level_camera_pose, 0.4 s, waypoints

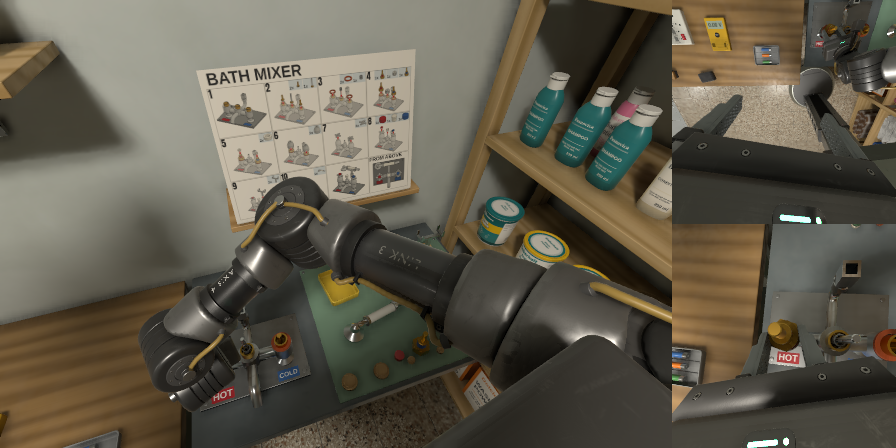R -264 652 282, -32 82 47, 83 -1 56, 38. L -401 236 104, 0 100 0, 100 0 7, 110. Base. Head -27 43. Camera 767, 0 69 73, 100 0 0
R434663320468582547583499556038 L400559276500600500600500507110 B500500500 E500500

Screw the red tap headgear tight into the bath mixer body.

R434665321468582547583499556028 E501500
